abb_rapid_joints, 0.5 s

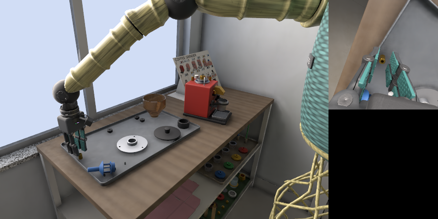R joints 97 -17 15 49 -18 -49 35, 902 121 832, 0 -1 -100, -8 -100 1, 25. Torso joints 785. Base. Camera 301 628 1327, 38 -83 -42, -91 -42 1
MoveAbsJ [96.7,-17.0,14.8,49.3,-17.6,-48.9,34.8], vmax, fine, tool0;
g_MoveTo 25.2;
Set_torso [784.8];
Set_base [0.0,0.0,0.0];

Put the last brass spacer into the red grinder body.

MoveAbsJ [97.0,-17.1,14.7,51.0,-17.6,-47.4,35.3], vmax, fine, tool0;
Set_base [0.0,0.1,0.0];
